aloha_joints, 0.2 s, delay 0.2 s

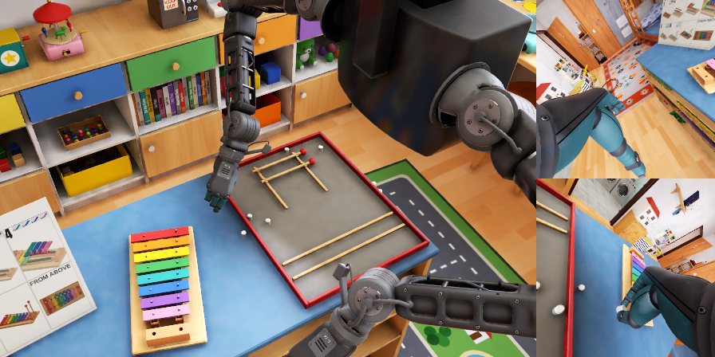R joints 13 72 -73 122 -13 -31 46, 330 -250 84, 24 -18 -95, 67 74 3, 2, tips 15 34 124, 16 57 125, 6 45 63, -10 43 56. L joints 33 83 -62 130 30 -52 67, 429 319 239, 0 0 -100, -100 0 0, 96, tips 15 12 123, 21 -106 124, 4 -106 125, -13 -107 122. Torso joints 509. Camera 716 664 1171, -36 -61 -71, -86 50 1
[0.569, 1.445, -1.086, 2.272, 0.523, -0.909, 1.167, 1.00, 0.015, 0.012, 0.123, 0.021, -0.106, 0.124, 0.004, -0.106, 0.125, -0.013, -0.107, 0.122, 0.231, 1.255, -1.266, 2.129, -0.229, -0.547, 0.801, 0.02, 0.015, 0.034, 0.124, 0.016, 0.057, 0.125, 0.006, 0.045, 0.063, -0.010, 0.043, 0.056, 0.509]

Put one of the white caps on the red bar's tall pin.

[0.570, 1.446, -1.086, 2.273, 0.525, -0.909, 1.166, 1.00, 0.015, 0.012, 0.123, 0.021, -0.106, 0.124, 0.004, -0.106, 0.125, -0.013, -0.107, 0.122, 0.426, 1.099, -1.246, 1.952, 0.047, -0.643, 0.702, 0.00, 0.017, 0.047, 0.120, 0.019, 0.044, 0.121, 0.006, 0.045, 0.062, -0.010, 0.042, 0.056, 0.509]
